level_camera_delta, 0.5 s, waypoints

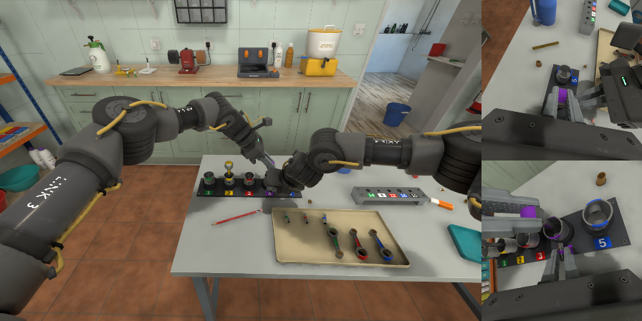R 108 502 494, -26 82 50, 95 30 0, 11. L 105 440 548, 64 77 0, 0 0 -100, 14. Base. Camera 1371, 0 61 79, 100 0 0

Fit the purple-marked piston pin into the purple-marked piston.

R500500503499500501495 L500500500500500500495 B500500500
